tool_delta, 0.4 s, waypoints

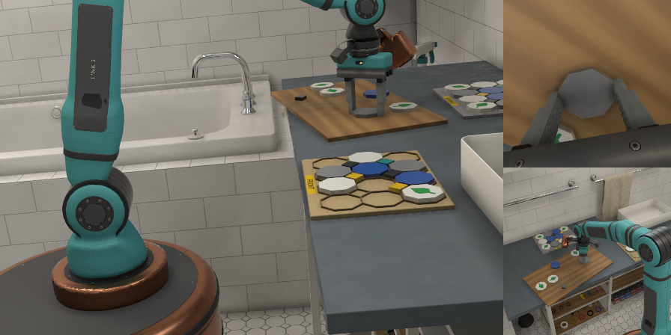R 215 392 1501, 0 100 0, -84 0 54, 57. Camera 415, -3 32 95, 100 9 0

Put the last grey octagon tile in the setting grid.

R500500490500500500490
